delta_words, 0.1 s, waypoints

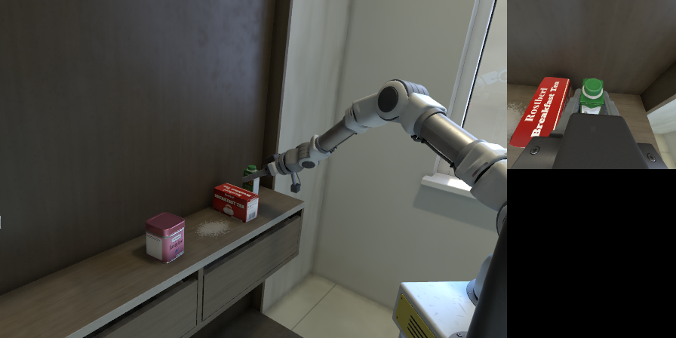R 22 443 1175, -67 53 52, 61 0 79, 37. Camera 543, 2 33 94, 100 -7 0

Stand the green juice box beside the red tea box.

R down 20 tipaway 0 close 5
